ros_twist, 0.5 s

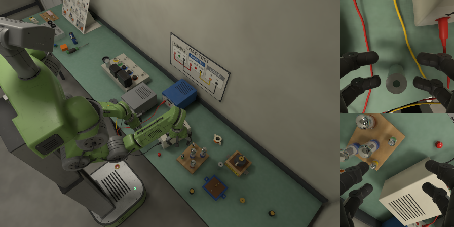R 423 -323 200, 9 -3 -100, -70 71 -9, 77, tips 18 -46 147, 18 47 147, -18 46 146, -18 -46 147. L 365 -40 50, 32 -12 -94, -34 -94 0, 46, tips 18 31 131, 18 -31 131, -18 -30 130, -18 30 130. Base. Camera 33 -676 1245, 37 41 -83, 74 -67 0

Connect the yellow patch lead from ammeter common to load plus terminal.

right_twist: {linear: {x: 0.000, y: 0.000, z: 0.000}, angular: {x: 0.00, y: 0.00, z: 0.00}}
right_gripper: {position: 0.077}
right_thumb: {thumb_x: 0.000, thumb_y: 0.000, thumb_z: 0.000}
right_index: {index_x: 0.000, index_y: 0.000, index_z: 0.000}
right_middle: {middle_x: 0.000, middle_y: 0.000, middle_z: 0.000}
right_ring: {ring_x: 0.000, ring_y: 0.000, ring_z: 0.000}
left_twist: {linear: {x: -0.020, y: 0.009, z: 0.128}, angular: {x: 0.03, y: 0.04, z: -0.03}}
left_gripper: {position: 0.046}
left_thumb: {thumb_x: 0.000, thumb_y: 0.000, thumb_z: 0.000}
left_index: {index_x: 0.000, index_y: 0.000, index_z: 0.000}
left_middle: {middle_x: 0.000, middle_y: 0.000, middle_z: 0.000}
left_ring: {ring_x: 0.000, ring_y: 0.000, ring_z: 0.000}
cmd_vel: {linear: {x: 0.000, y: 0.000}, angular: {z: 0.000}}
